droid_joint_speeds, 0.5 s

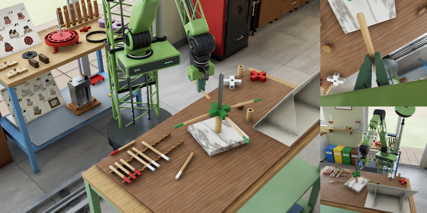R joints -2 29 110 0 41 3, 771 31 984, -1 0 -100, -1 -100 0, 10. Torso joints 588. Base. Camera 2073 -717 1972, -75 31 -58, 41 91 -4

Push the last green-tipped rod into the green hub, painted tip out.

[-0.01, 0.07, -0.06, -0.01, -0.01, -0.03, 1.00, 0.000, 0.000, 0.000, 0.000]
